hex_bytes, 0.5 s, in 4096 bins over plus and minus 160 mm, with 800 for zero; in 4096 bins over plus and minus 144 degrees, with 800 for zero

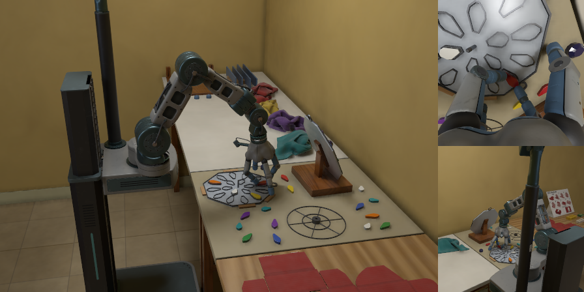R 163 851 1558, 13 99 3, 96 -13 23, 28, tips 0 -25 156, 97 0 156, 0 23 156, -97 0 156. Base. Camera 884, 0 42 91, 100 0 0

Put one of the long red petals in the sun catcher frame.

8017F9841868801800EA4800800800800800800800800800800800800800800800
